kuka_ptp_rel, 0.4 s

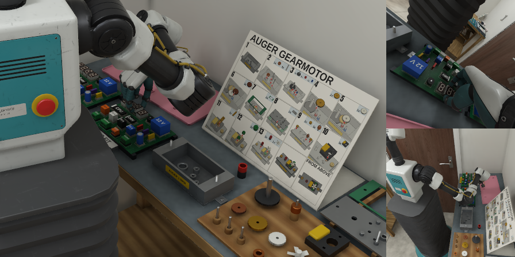R joints 9 43 90 80 -107 -98, 343 -386 39, -1 0 -100, -28 96 0, 13, tips 15 27 124, 15 67 125, 7 44 70, -10 41 63, -21 39 56. Torso joints 447. Base. Camera -1057 158 1039, 72 -37 -58, -42 -91 6

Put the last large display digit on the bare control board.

PTP_REL {A1 0.12, A2 -0.66, A3 -0.90, A4 -0.91, A5 0.08, A6 -0.85}
GRIP(0.0)
